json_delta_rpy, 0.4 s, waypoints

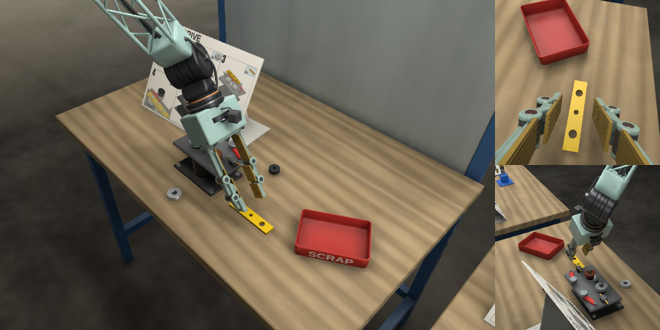R 831 -345 72, 2 -55 -84, -100 -4 0, 52. Camera 350 -854 802, 51 54 -67, 73 -69 0

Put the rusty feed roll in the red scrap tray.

{"arm": {"position": {"x": 11.7, "y": 75.2, "z": 82.9}, "rotation": {"roll": -1.2, "pitch": 0.0, "yaw": 11.1}}}
